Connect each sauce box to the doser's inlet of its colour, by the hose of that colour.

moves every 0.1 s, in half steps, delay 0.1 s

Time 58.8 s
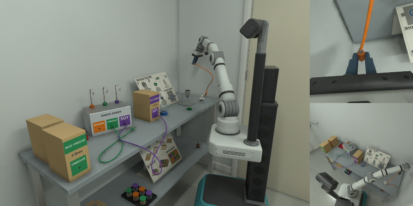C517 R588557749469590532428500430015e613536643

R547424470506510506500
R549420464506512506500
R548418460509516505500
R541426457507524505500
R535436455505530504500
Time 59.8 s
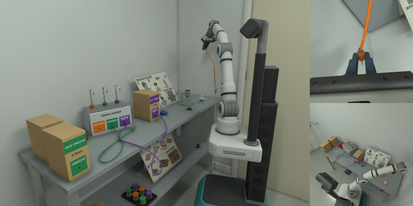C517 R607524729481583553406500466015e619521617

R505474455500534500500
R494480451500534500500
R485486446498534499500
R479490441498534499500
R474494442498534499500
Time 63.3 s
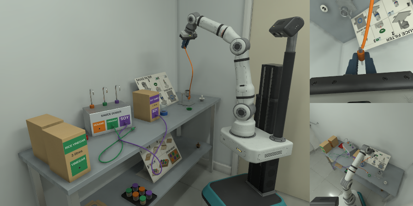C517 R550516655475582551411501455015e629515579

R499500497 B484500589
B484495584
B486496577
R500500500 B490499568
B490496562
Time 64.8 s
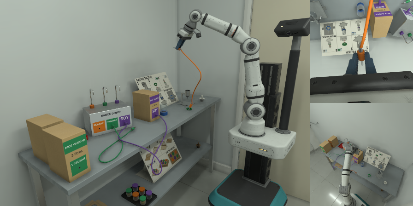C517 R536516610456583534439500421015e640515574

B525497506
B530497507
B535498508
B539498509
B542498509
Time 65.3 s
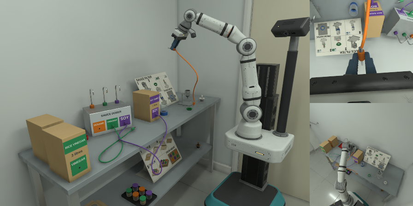C517 R526516600456583534438500421015e630515563

B545499509
B548499509
B551500509
B553500510
B555500510
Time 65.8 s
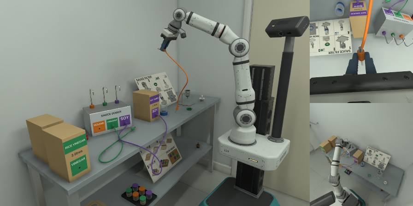C517 R508516583456583534439500421015e613515545

B557501510
B558501510
B559502510
B559502510
B558502510
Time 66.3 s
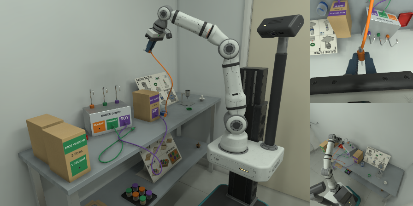C517 R487516560456583534439500421015e591515523

B558503509
B557503508
B555503505
B554503504
B552503502
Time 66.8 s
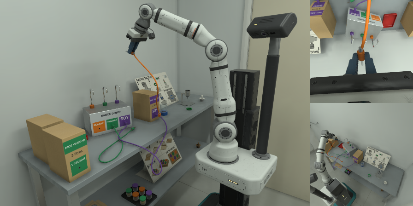C517 R464517536455583534440500420015e569515501

B549503500
B546503498
B542503496
B539503495
B535503494
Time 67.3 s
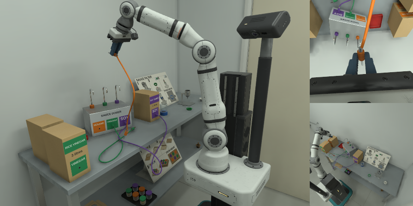C517 R446517515455583533441500419015e551515481

B531503493
B527503492
B522503491
B517503490
B513503490
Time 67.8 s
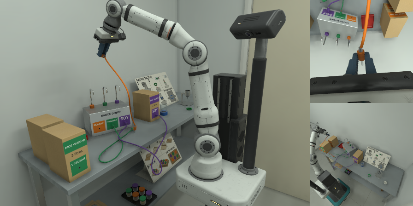C517 R435517503455583533441500419015e540515469

B508503490
hold
hold
hold
hold
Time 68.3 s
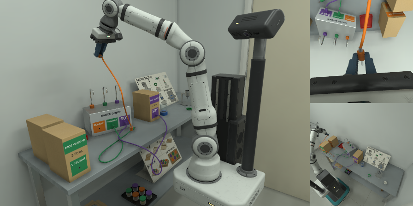C517 R433516501455583533441500420015e538515467

hold
hold
hold
hold
B500500500
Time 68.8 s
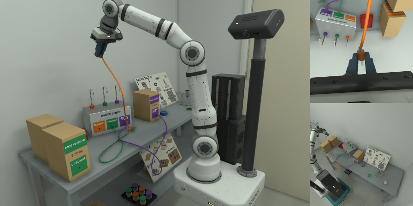C517 R433516501455583533440500420015e538515467

hold
hold
hold
hold
hold
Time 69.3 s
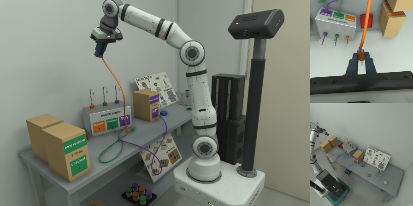C517 R433516501455583533440500420015e538515467

hold
hold
hold
hold
hold
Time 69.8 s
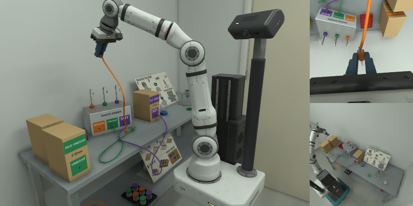C517 R433516501455583533440500420015e538515467

hold
hold
hold
hold
hold
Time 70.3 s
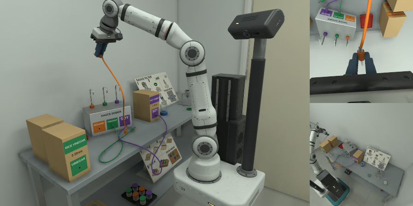C517 R433516501455583533440500420015e538515467

hold
hold
hold
hold
hold
hold
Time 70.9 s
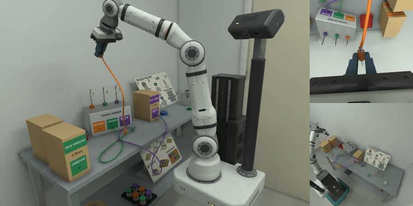C517 R433516501455583533440500420015e538515467

hold
hold
hold
hold
hold
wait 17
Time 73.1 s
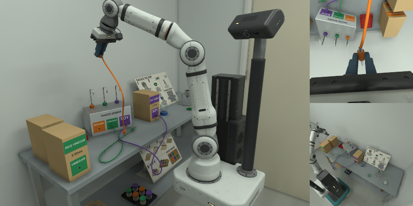C517 R433516501455583533440500420015e538515467

hold
hold
hold
hold
hold
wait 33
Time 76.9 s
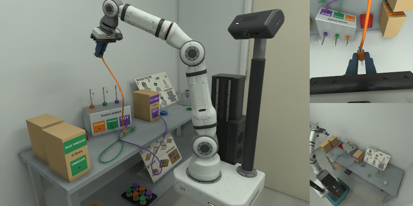C517 R433516501455583533440500420015e538515467

hold
hold
hold
hold
hold
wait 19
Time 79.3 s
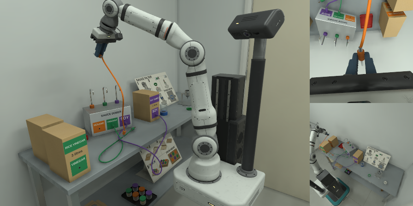C517 R433516501455583533440500420015e538515467

hold
hold
hold
hold
hold
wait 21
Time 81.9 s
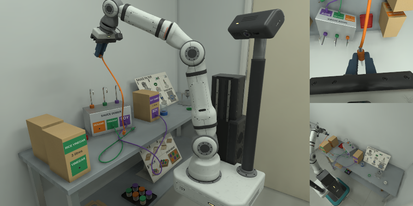C517 R433516501455583533440500420015e538515467

hold
hold
hold
hold
hold
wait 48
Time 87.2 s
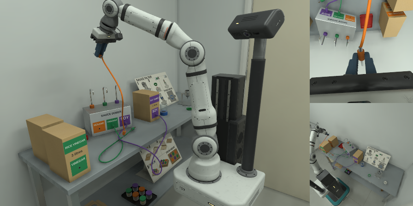C517 R433516501455583533440500420015e538515467

hold
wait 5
R482512496498510499500
R463528491497520497500
R443540488496528494500
R436546488493534495500
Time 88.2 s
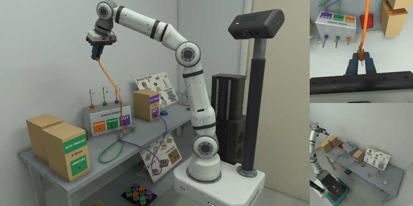C517 R427520500460584536433500426015e533515467

R435548485493536495500
R435550485493536495500
R432556488493534495500
R434564493491528497500
R446576508487508500500
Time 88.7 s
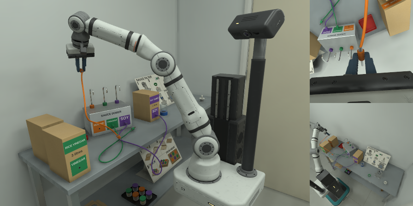C517 R409534497477588541412499452015e508524467

R466580524484488503500
R486574533485474507500
R494568534485466507500
R499562532487464508500
R499562533487464508500
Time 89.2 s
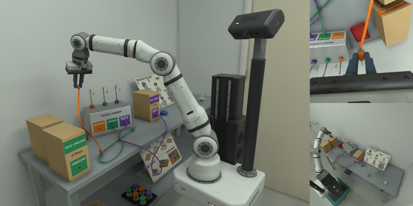C517 R402555503468592524422489438015e508524472

R499562533487466508500
R499562533487466508500
R499562533487466508500
R499562532487466506500
R499564532487466506500
